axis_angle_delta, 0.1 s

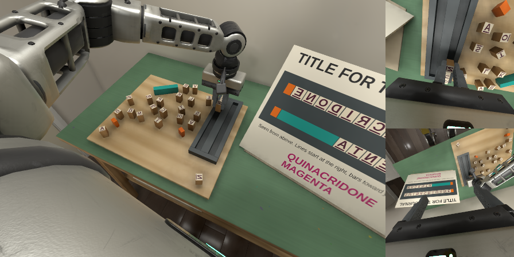R 402 28 463, 0 0 -100, 0 100 0, 110. L 500 183 68, 0 0 -100, -10 99 0, 17. Base. Head 32 53. Camera 103 39 492, 51 31 -80, 52 -85 0

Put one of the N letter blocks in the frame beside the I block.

right position: 0.0 0.0 0.0
left position: 0.0 0.0 -0.3; rotation: -0.53 -0.37 0.76 0.2; gripper: 1.0
head: 0.0 -0.1
